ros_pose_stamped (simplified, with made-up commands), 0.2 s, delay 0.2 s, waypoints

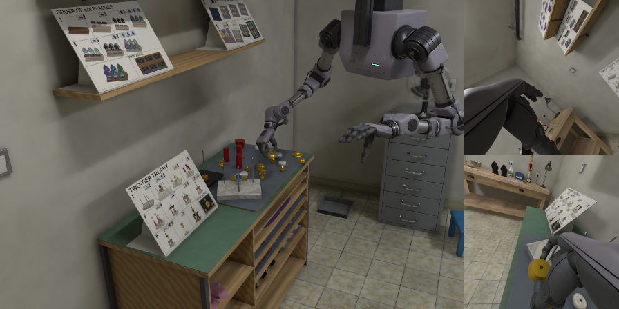R 290 -360 153, -7 31 -95, 99 17 -1, 23, tips 14 21 109, 23 73 109, 5 45 63, -12 42 56, -28 40 52. L 420 285 427, 76 4 -65, -65 20 -74, 96, tips 15 12 123, 26 -105 124, 5 -106 125, -16 -106 122, -40 -102 103. Base. Camera 1437 1214 975, -47 -80 -38, -85 52 -4
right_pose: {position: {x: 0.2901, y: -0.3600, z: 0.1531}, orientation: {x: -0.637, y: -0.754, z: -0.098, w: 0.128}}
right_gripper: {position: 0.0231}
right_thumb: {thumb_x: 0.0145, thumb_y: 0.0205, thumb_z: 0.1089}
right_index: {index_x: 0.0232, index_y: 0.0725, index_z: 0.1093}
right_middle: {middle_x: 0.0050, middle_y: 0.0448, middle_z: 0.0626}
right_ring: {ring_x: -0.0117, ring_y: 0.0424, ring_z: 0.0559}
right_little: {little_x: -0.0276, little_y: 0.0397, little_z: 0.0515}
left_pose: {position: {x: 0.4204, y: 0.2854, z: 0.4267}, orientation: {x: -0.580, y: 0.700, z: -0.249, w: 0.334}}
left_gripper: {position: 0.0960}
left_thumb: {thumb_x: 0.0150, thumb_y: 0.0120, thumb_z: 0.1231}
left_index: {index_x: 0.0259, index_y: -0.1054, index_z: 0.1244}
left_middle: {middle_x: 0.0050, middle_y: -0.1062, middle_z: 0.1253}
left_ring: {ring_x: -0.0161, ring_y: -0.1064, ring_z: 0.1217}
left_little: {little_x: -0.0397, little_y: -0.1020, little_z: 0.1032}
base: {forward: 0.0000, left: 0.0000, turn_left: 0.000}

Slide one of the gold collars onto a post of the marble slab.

right_pose: {position: {x: 0.3813, y: -0.3464, z: 0.1893}, orientation: {x: -0.632, y: -0.759, z: -0.093, w: 0.126}}
right_gripper: {position: 0.0081}
right_thumb: {thumb_x: 0.0163, thumb_y: 0.0310, thumb_z: 0.1062}
right_index: {index_x: 0.0223, index_y: 0.0626, index_z: 0.1059}
right_ring: {ring_x: -0.0116, ring_y: 0.0424, ring_z: 0.0558}
right_little: {little_x: -0.0274, little_y: 0.0398, little_z: 0.0514}
left_pose: {position: {x: 0.4203, y: 0.2853, z: 0.4267}, orientation: {x: -0.580, y: 0.700, z: -0.248, w: 0.334}}
base: {forward: 0.0001, left: 0.0003, turn_left: 0.001}
